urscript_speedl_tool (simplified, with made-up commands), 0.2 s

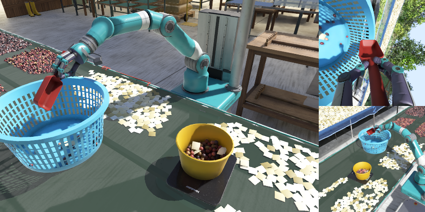R -324 324 685, -54 44 -72, -3 -86 -51, 10, tips 0 -12 121, 10 9 122, -10 16 122. Camera 608, -1 55 83, 100 2 0

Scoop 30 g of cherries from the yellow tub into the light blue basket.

speedl(in_tool([0.206, 0.091, -0.075, 0.07, 0.21, 1.57]), a=5)
rq_move(255)
set_thumb([0.000, 0.025, -0.018])
set_index([0.000, -0.020, -0.010])
set_middle([0.000, -0.013, -0.015])
